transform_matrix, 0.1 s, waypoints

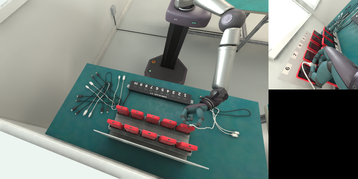R 811 186 168, 100 1 3, 1 -99 -10, 1, tips 17 34 107, 18 57 110, 7 45 63, -10 43 56, -22 42 51. Base. Camera 985 17 754, -41 -21 -89, -35 93 -6
matrix: -0.025 0.012 1.000 0.811 -0.103 -0.995 0.010 0.186 0.994 -0.102 0.026 0.168; gripper: 0.001; thumb: 0.017 0.034 0.107; index: 0.018 0.057 0.110; middle: 0.007 0.045 0.063; ring: -0.010 0.043 0.056; little: -0.022 0.042 0.051
base: 0.000 0.000 0.000

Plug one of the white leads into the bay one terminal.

matrix: -0.100 0.007 0.995 0.810 -0.074 -0.997 0.000 0.188 0.992 -0.073 0.100 0.164; gripper: 0.000; thumb: 0.019 0.054 0.094; index: 0.022 0.037 0.096; little: -0.021 0.040 0.052
